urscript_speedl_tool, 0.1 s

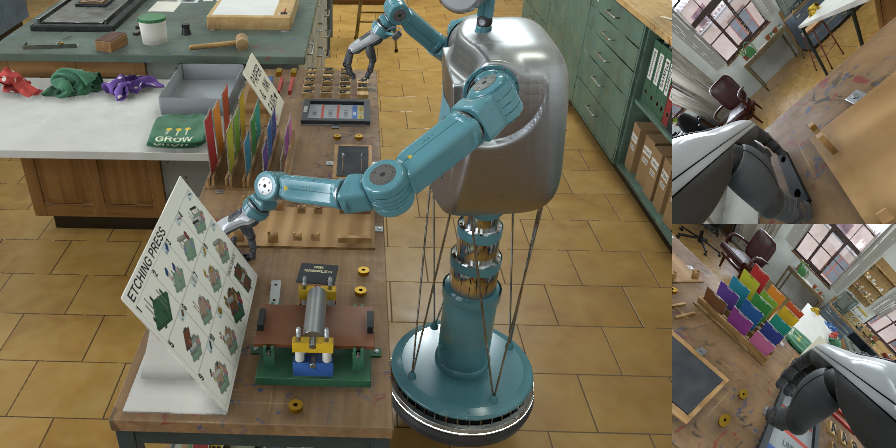R 76 739 2055, 0 100 0, -100 0 4, 27, tips 14 26 124, 21 68 125, 4 68 125. L -245 942 1363, 0 100 0, 100 0 6, 47, tips 15 -4 125, 15 -88 126, 6 -44 67. Base. Camera 949, 0 53 85, 100 0 0

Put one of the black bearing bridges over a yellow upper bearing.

speedl(in_tool([0.000, 0.000, 0.000, 0.00, 0.00, 0.00]), a=5) # right
rq_move(182) # right
set_thumb([0.000, 0.000, 0.000]) # right
set_index([0.000, 0.000, 0.000]) # right
set_middle([0.000, 0.000, 0.000]) # right
speedl(in_tool([0.002, 0.000, -0.045, 0.00, 0.00, 0.00]), a=5) # left
rq_move(170) # left
set_thumb([0.000, 0.000, 0.000]) # left
set_index([0.000, 0.000, 0.000]) # left
set_middle([0.000, 0.000, -0.009]) # left
set_base([0.000, 0.000, 0.00])
